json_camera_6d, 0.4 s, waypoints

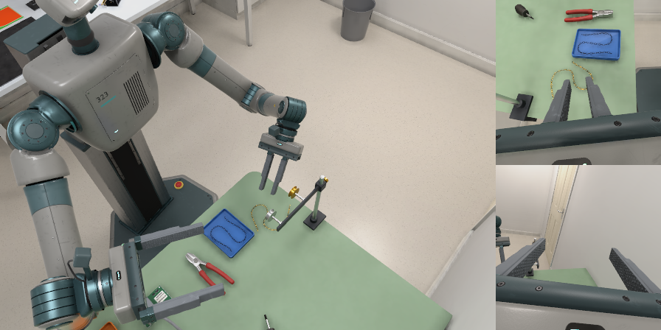R -76 170 695, 94 -23 24, 33 64 -69, 128. L 65 74 1207, -27 93 25, -88 -34 32, 30. Camera 1118, -5 -58 -82
{"right": {"position": [-0.076, 0.170, 0.695], "rotation": [-0.003, -0.736, -0.677, 0.334, 0.637, -0.695], "gripper": 0.128}, "left": {"position": [0.065, 0.074, 1.207], "rotation": [-0.381, 0.133, -0.915, -0.884, -0.342, 0.319], "gripper": 0.030}}

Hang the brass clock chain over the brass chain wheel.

{"right": {"position": [-0.076, 0.171, 0.695], "rotation": [-0.005, -0.737, -0.676, 0.335, 0.636, -0.695], "gripper": 0.128}, "left": {"position": [0.069, 0.124, 1.211], "rotation": [-0.401, 0.180, -0.898, -0.874, -0.371, 0.315], "gripper": 0.030}}
